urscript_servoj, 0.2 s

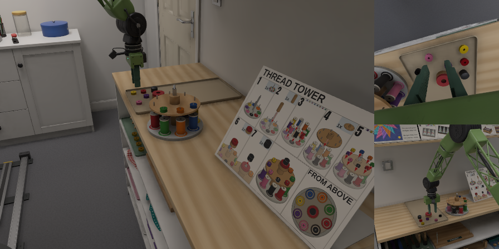R joints -14 38 106 0 35 17, 806 181 898, 0 0 -100, 4 100 0, 36. Torso joints 597. Base. Camera 535 -995 1369, 34 81 -48, 92 -39 0
servoj([-0.2385, 0.6710, 1.8566, -0.0066, 0.6160, 0.2886])
rq_move(167)
set_torso([0.597])
set_base([0.000, 0.000, 0.0000])

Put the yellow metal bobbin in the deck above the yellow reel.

servoj([-0.2974, 0.7022, 1.8327, 0.0001, 0.6070, 0.3416])
set_base([0.000, 0.000, 0.0003])
